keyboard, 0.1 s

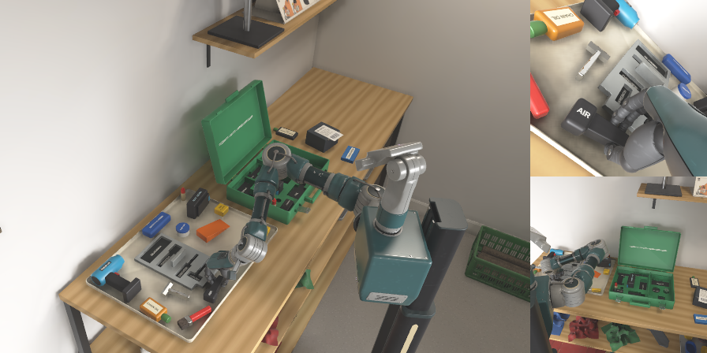R -67 1256 1006, -1 100 0, -92 -1 38, 18, tips 15 28 124, 24 61 125, 6 60 126, -10 40 66, -21 39 59. Base. Camera 1284, 4 62 78, 100 -7 0

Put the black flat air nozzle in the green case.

> x16 thumb 0 3 -1 index 0 -1 -1 middle 0 -2 -1 little 0 0 -1
